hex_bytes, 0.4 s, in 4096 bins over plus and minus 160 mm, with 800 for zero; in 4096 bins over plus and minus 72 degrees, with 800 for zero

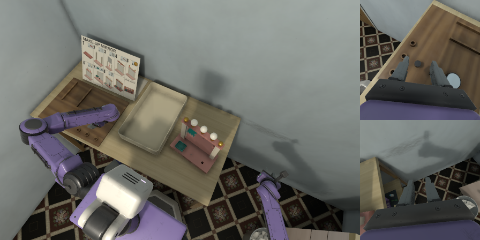R 503 1010 207, 45 71 54, 77 1 -64, 30. L -472 1069 508, -71 70 7, 10 1 100, 55. Base. Camera 1935, 4 89 45, 100 -4 0

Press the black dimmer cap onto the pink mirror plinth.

800800800800800800AF87B57EF8C08008008006A3800800800
